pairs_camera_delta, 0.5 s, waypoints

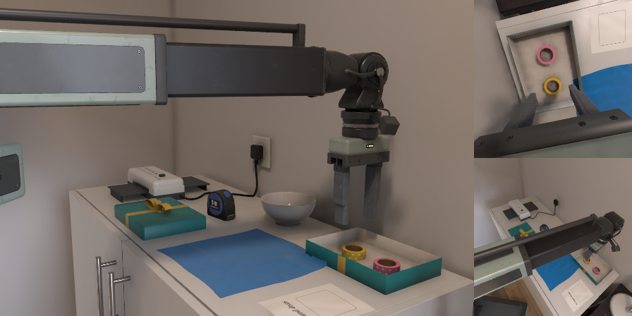R 219 103 838, 0 99 17, -84 9 -53, 64. Camera 330, 0 -99 -17

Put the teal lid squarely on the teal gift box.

position x=-75 y=-7 z=+38 grip=-9
